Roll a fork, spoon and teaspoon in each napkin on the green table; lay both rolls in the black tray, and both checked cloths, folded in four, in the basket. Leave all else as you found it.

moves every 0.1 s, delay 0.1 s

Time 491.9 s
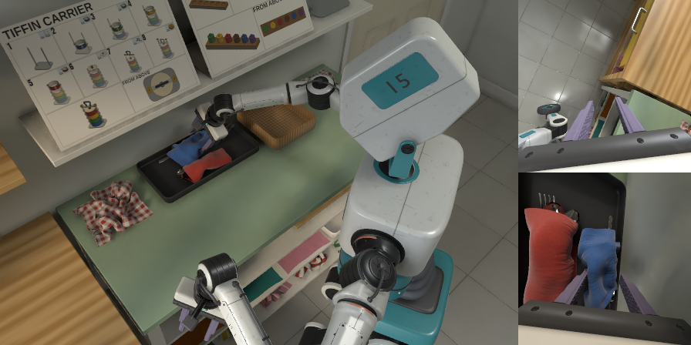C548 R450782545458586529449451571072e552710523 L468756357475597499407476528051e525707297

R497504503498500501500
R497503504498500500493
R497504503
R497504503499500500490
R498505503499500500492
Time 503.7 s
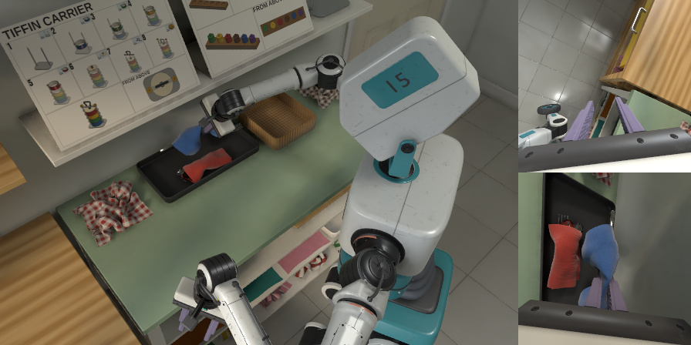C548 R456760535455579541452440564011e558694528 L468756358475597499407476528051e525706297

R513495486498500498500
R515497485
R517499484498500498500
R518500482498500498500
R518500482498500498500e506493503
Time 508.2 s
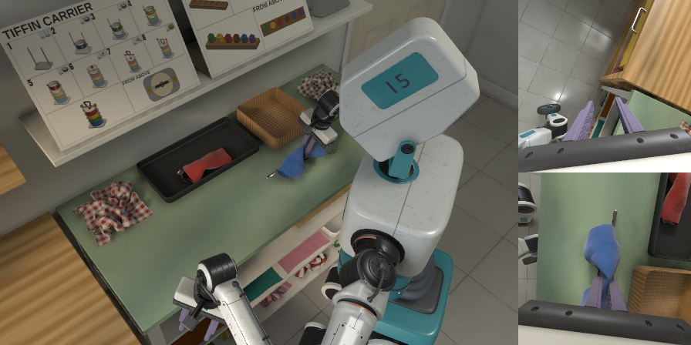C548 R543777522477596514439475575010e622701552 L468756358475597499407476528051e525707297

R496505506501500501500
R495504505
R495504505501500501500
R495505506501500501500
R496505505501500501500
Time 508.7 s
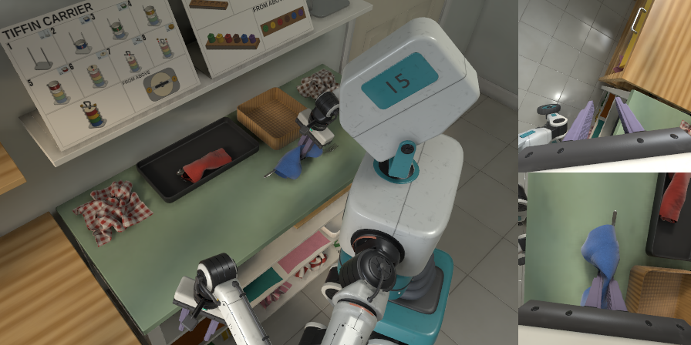C548 R541780526476596515439473575010e621702552 L468756357475597499407476528051e525707297

R496504504501500501500
R497503504
R497503504501500501500
R498503503
R498503502
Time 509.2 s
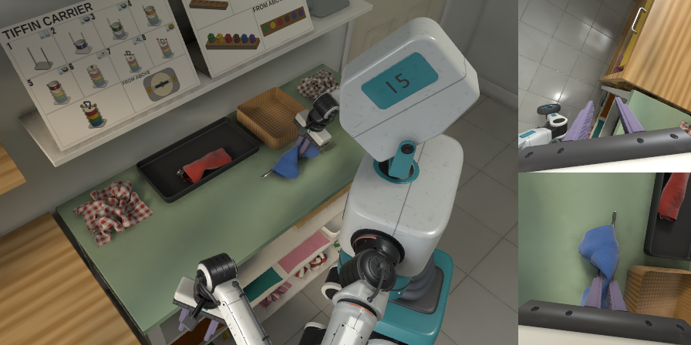C548 R539783528474595517440471574010e620702552 L468756358475597499407476528051e525707297

R498502501
R499501501
hold
hold
hold
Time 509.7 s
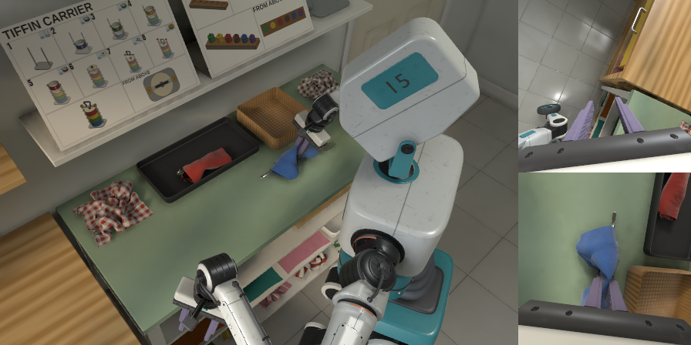C548 R538784529474595517440470574010e620702552 L468756357475597499407476528051e525707297

R499501500
R499502501
R499503501
R500504501500500499500
R500504501
R499505501500500499500
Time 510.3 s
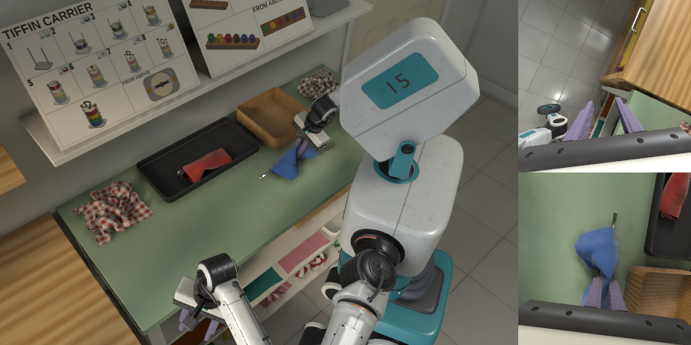C548 R538785529475595517440471574010e619703552 L468756357475597499407476528051e525707297

R499504500500500499500
R500504501
R500503501
hold
hold
hold
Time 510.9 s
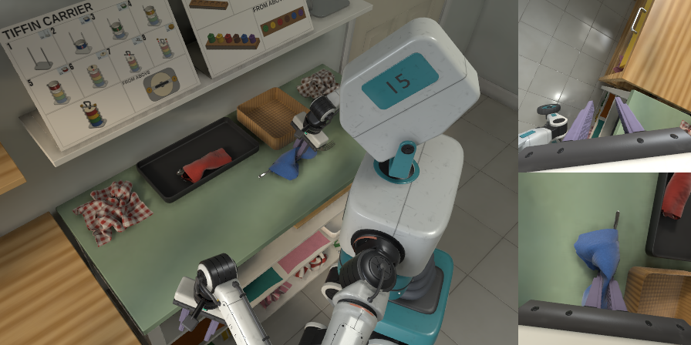C548 R537786529476595517439471574010e618703552 L468756357475597499407476528051e525707297

R500502501500500499507
R499502502500500499523
R498501503
R498498502500500501520
R500493501
R501491500500500500500
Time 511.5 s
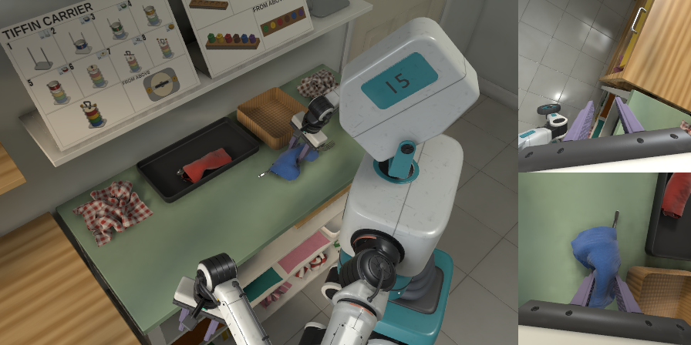C548 R537786530476596517439471574041e617703552 L468756358475597498407476528051e525707297

R502489499
R503486497500500500504
R504485497500500500500
R505485497499500498500
R506483497497500495500
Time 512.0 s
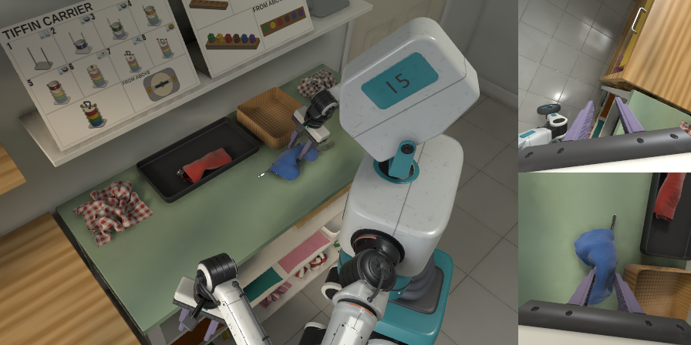C548 R538779529476596517439471574045e620701552 L468756357475597499407476528051e525707297

R507481496496500493500e495489499
R509480494495500491500
R509480494494499490500
R507484495495499492500
R505489497497500494500
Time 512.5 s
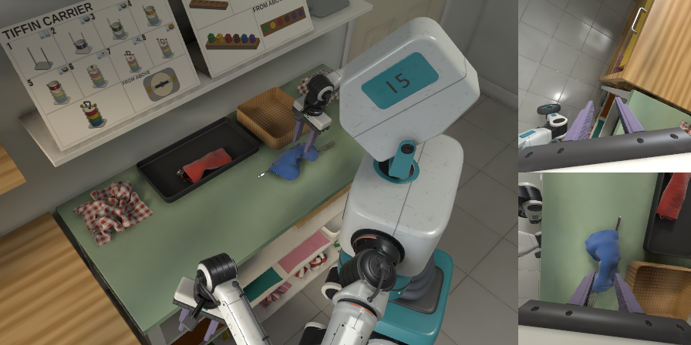C548 R542769527489599509436486575045e618697552 L468756357475597499407476528051e525706297

R503494499
R501499500499500499500
hold
hold
R503502500
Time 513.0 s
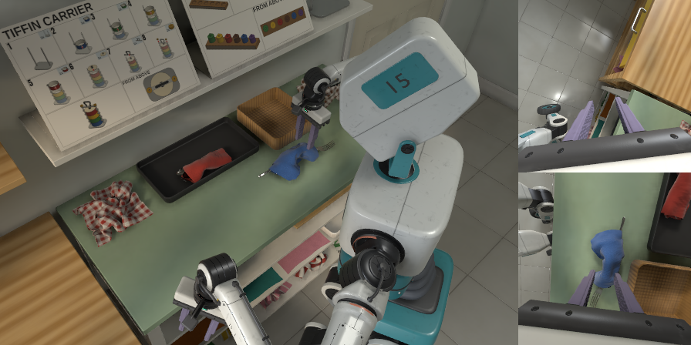C548 R544766526495600506435492576045e617695551 L468756358475597498407476528051e525707297

R506505500499500499500
R510510501498500498500
R513513502498500498497
R515514502498500498500
R516514502497500498500
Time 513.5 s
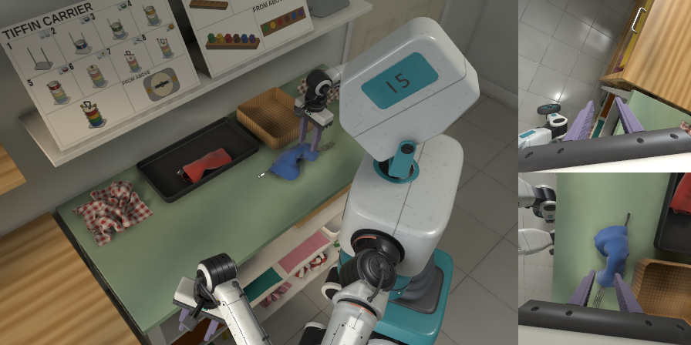C548 R548769526497600503435495576045e620698552 L468756358475597499407476528051e525707297

R514513502497500498500
R512513501498500498500
R508513500
R504513500
R502513501
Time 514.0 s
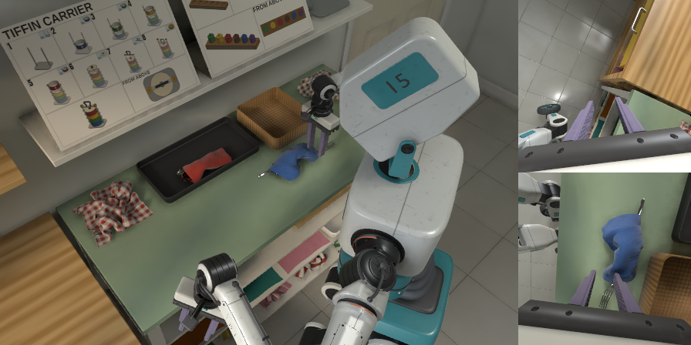C548 R555777527500600499435500576042e626701551 L468756357475597499407476528051e525707297

R502513501
R501512500
R501512500
R501512500
R501511500
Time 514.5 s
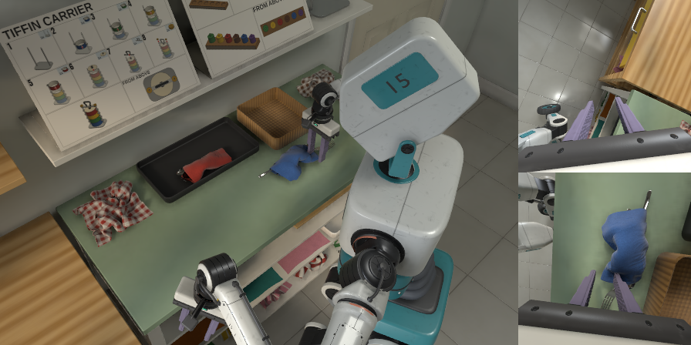C548 R556784527500600500435500576042e626703551 L468756357475597499407476528051e525707297

R501509500
R500506501
hold
hold
hold
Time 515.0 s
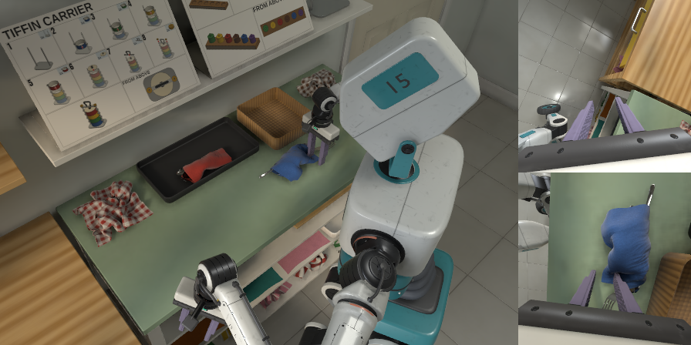C548 R556787527500600500435500576042e625704551 L468756357475597499407476528051e525706297

hold
hold
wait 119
R501503500501500501500
R501504500503500502500
R501504500505500503500
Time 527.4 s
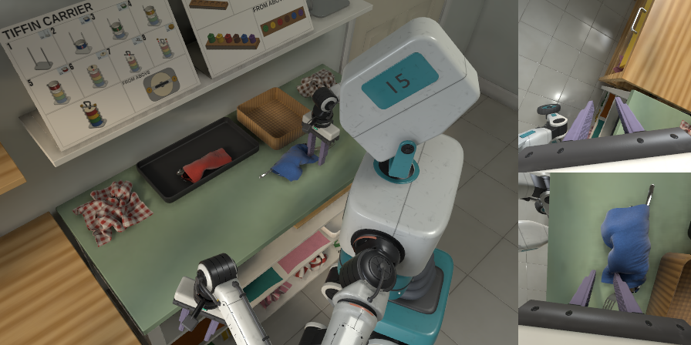C548 R556788527499600501435499576042e626704551 L468756357475597499407476528051e525707297

R501505501505500504500
R501504501505500504500
R501504500504501503500
hold
R500504500500500500500
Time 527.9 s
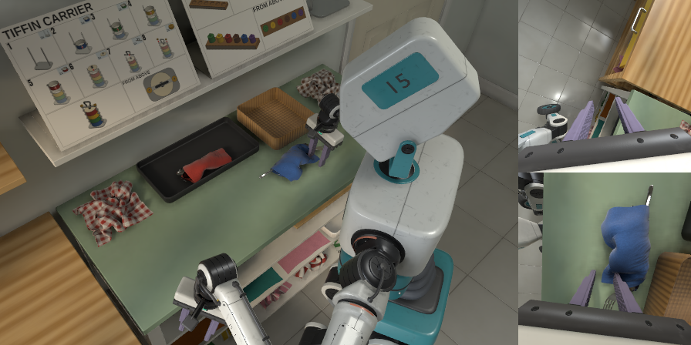C548 R556788527492599510435487575042e628705551 L468756357475597499407476528051e525706297

hold
hold
R500504500500500500496
R500503500
R500502501
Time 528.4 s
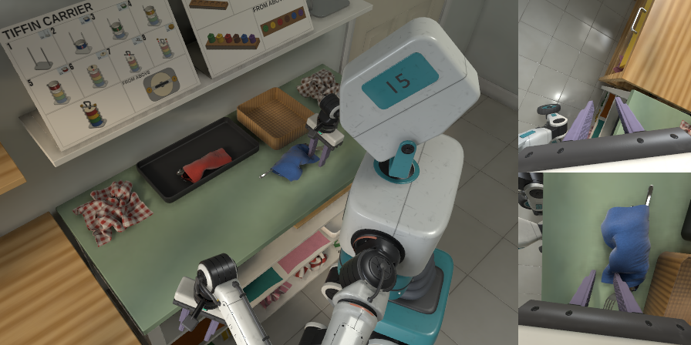C548 R556788527492599509435488575042e628705551 L468756357475597499407476528051e525707297

R499502501501500501500
R499501502501500501495
hold
R499501502501500500496
R499502502
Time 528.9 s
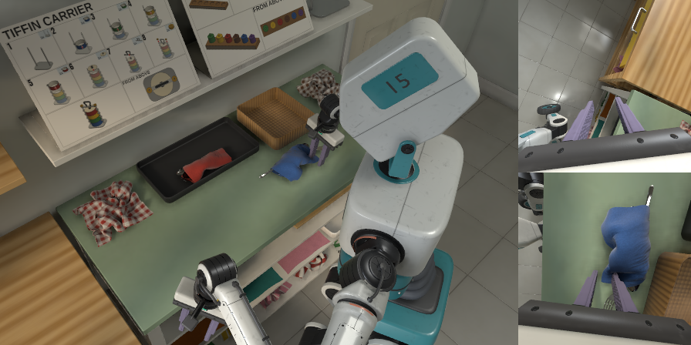C548 R556788527492599510435487575029e629705551 L468756357475597499407476528051e525707297

R499502501500500500495
hold
R499501501500501500496
hold
R499501501500500500494
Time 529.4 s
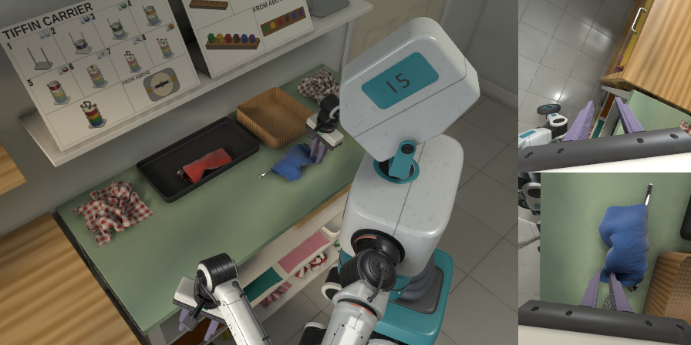C548 R556789528492599510436487575021e628705551 L468756357475597499407476528051e525707297

hold
R500502500
hold
R500502500500500500496
hold
R500502500
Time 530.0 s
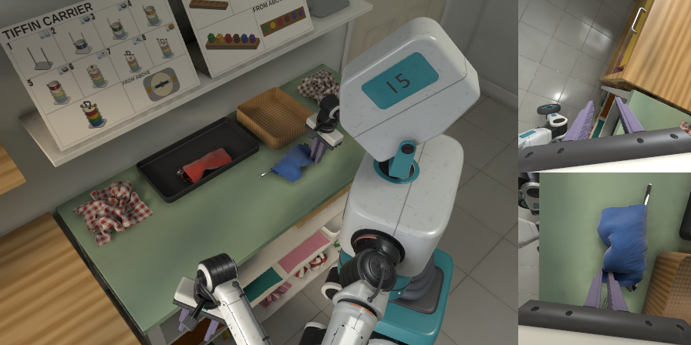C548 R556789528491599511436486575012e628705551 L468756357475597499407476528051e525706297

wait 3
R500502500500500500494
R500502500499500500494
R500502500499500500494
hold
hold
R501503500500500499500
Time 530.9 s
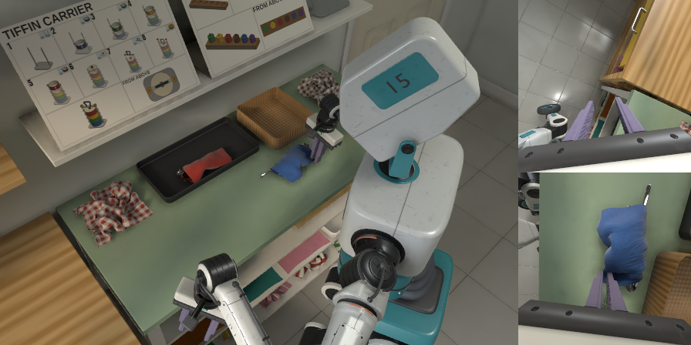C548 R555788528491599510436486575006e629705551 L468756357475597499407476528051e525706297

hold
R501502500
hold
R501503500500500500490
hold
hold
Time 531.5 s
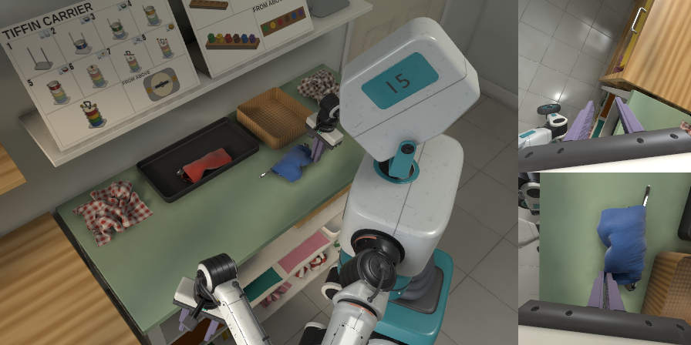C548 R555788528491599511436486575006e628705551 L468756357475597499407476528051e525707297

R503504499
R503504498498500498500
hold
R503503498
hold
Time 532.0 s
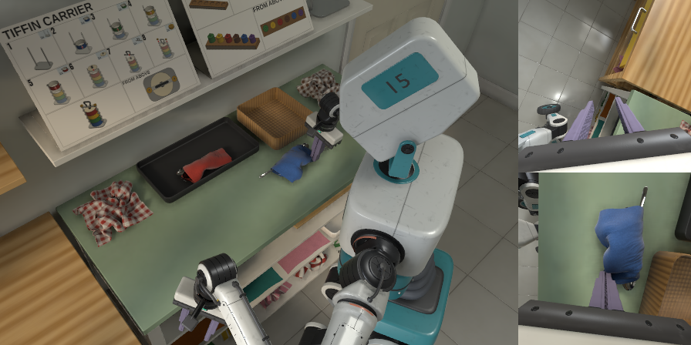C548 R555787528490599511436485575002e629705551 L468756357475597499407476528051e525707297

hold
hold
R503500498498500498500
R503496498497500497500
R501491498497500496500
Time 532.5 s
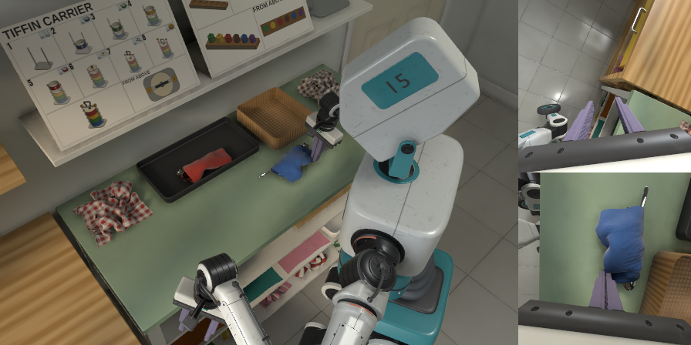C548 R555787528491599510436487575002e629705551 L468756357475597499407476528051e525707297

R500486498496500496500
R500484498495500496500
R500484498495500496500
R500488499496500497500
R500492499498500498500
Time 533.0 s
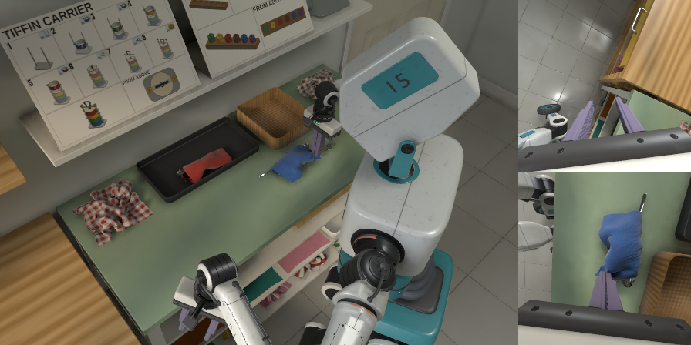C548 R556780527498600502435498576002e627703551 L468756358475597498407476528051e525707297

R499496500499500499500
hold
R500500500
hold
hold
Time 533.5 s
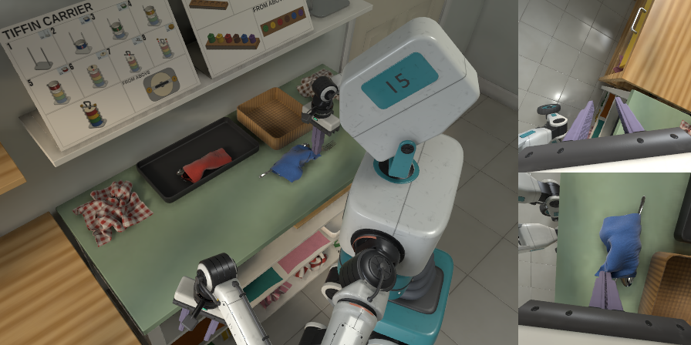C548 R555778527500600499435501576002e626702551 L468756358475597499407476528051e525707297

R499499501
R498497501
R496494502
R495492504
R493490505
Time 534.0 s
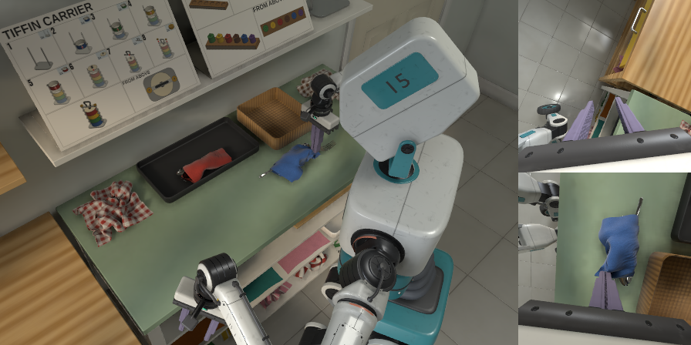C548 R554776528500600500435501576002e625702551 L468756357475597499407476528051e525707297

R492489506
R492488506
R492488506
R491488506
R492488506
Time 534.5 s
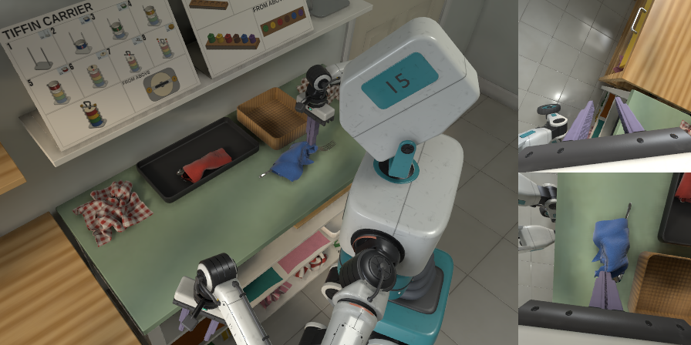C548 R550769531500600499435501576002e622700552 L468756357475597498407476528051e525707297

R492488505
R491488504
R491487504
R492487504
R492487503e492491499
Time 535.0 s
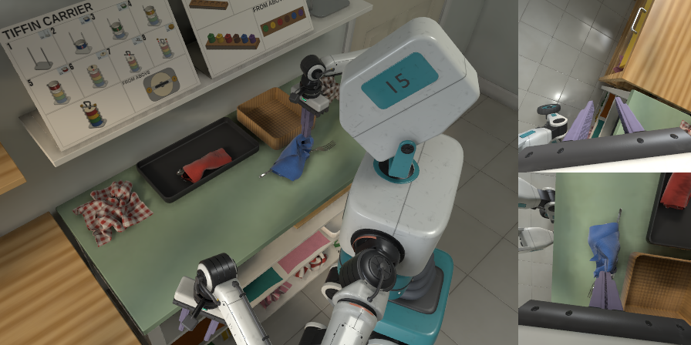C548 R545762533500600499435501576002e618698552 L468756357475597498407476528051e525707297

R491487503
R491487503
R492488503
R493489503
R494490502
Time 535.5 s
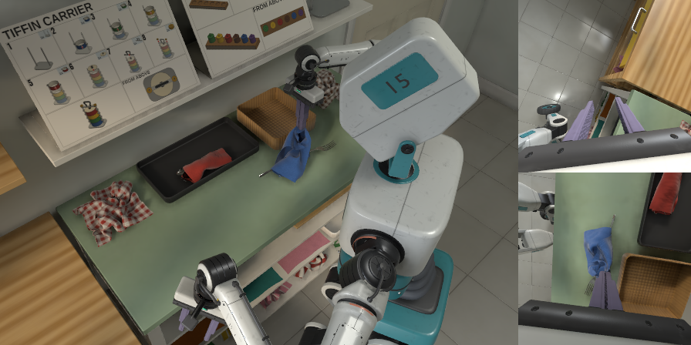C548 R541755535500600499435501576002e614694551 L468756358475597498407476528051e525707297

R495493502
R497496501
hold
R500499500
hold
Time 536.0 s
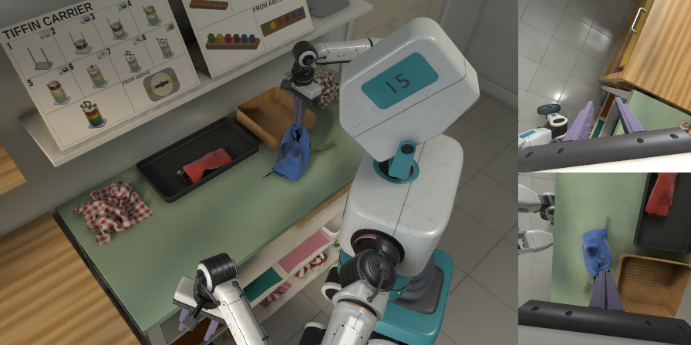C548 R539753536500600499435501576002e612693551 L468756358475597499407476528051e525707297

hold
hold
hold
R500498500
R500496500
R499494499
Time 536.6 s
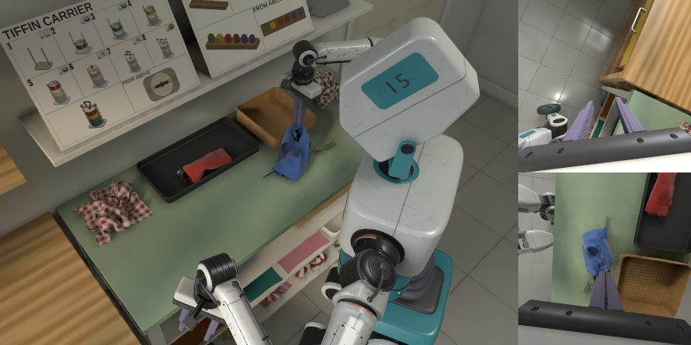C548 R539752536500600499435501576002e612693551 L468756358475597498407476528051e525707297

R499492499
R499489498
R499487498
R500487499
R499487499
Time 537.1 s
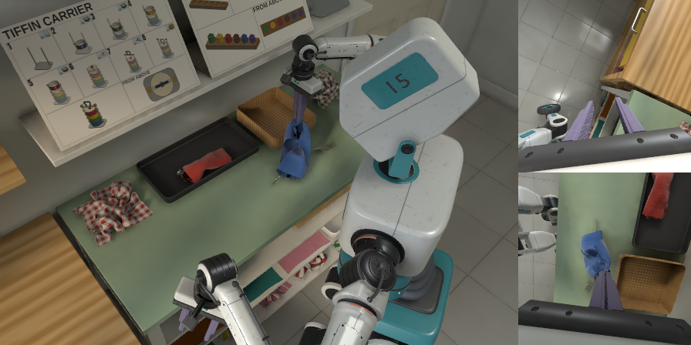C548 R539747535500600500435501576002e611691551 L468756357475597498407476528051e525707297

R499487498
R499487498
R499487498
R500487498
R499486498
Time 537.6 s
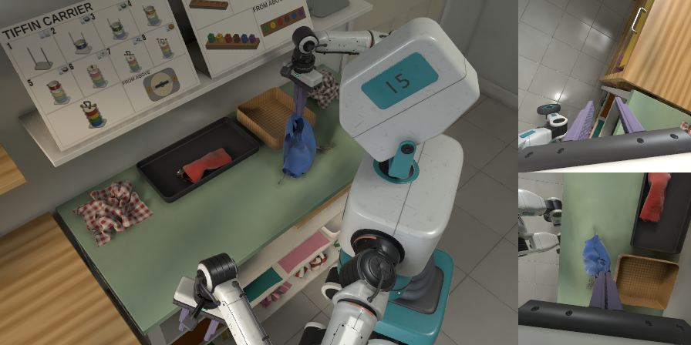C548 R538740534500600499435501576002e610689550 L468756358475597498407476528051e525707297

R499487499
R500489499
R499491499
R499493499
R500495499
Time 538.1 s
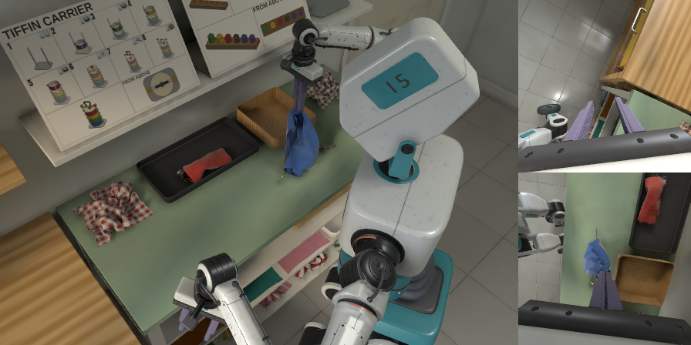C548 R538734534500600499435501576002e608687550 L468756358475597498407476528051e525707297

R500497500
hold
hold
hold
hold
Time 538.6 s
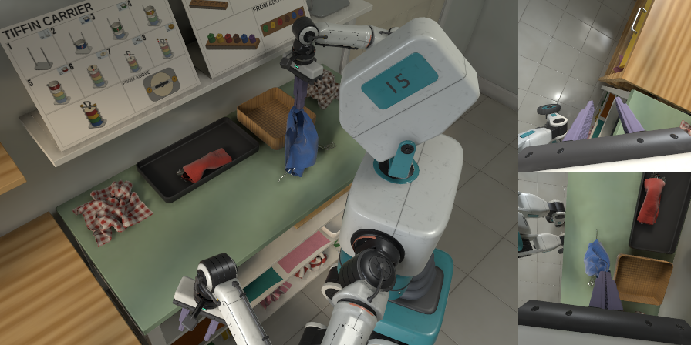C548 R538733533500600499435501576002e608686549 L468756358475597499407476528051e525707297

hold
hold
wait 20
R500499500
R500497500
R499495499
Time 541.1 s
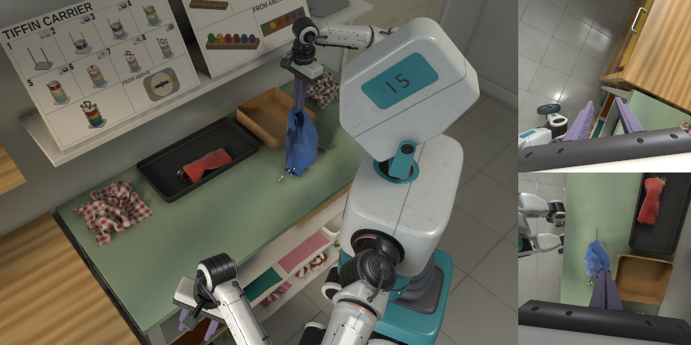C548 R538733534500600499435501576002e608686549 L468756358475597498407476528051e525707297

R499493499e499493498
R499492499
R499490499
R499490499
R499490499
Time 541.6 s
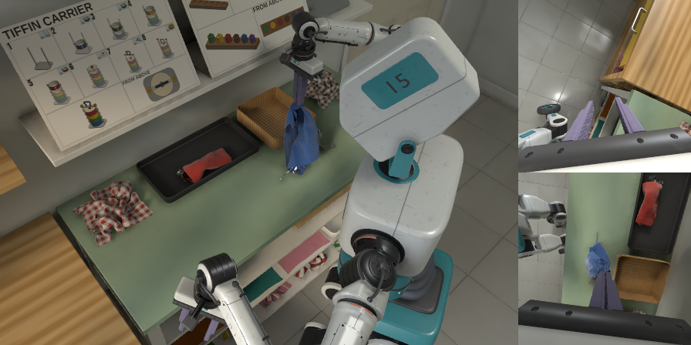C548 R537728533500600499435501576002e607683549 L468756358475597498407476528051e525707297

R499489500
R499489500
R499490499
R499490499
R499489499
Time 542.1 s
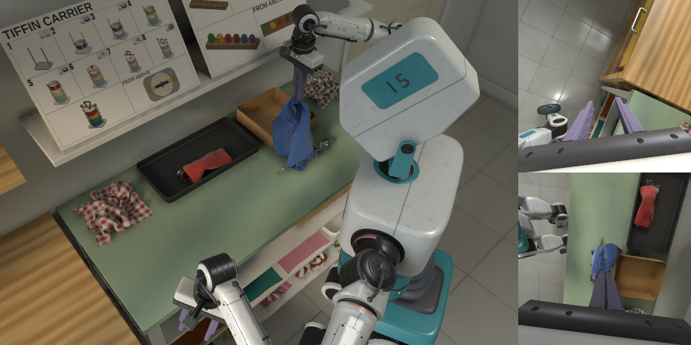C548 R537723533500600499435501576002e606681548 L468756358475597498407476528051e525707297

R499489499e499490496
R499490499e500489496
R499489499e499490496
R499490499e499491496
R499490499e499491496
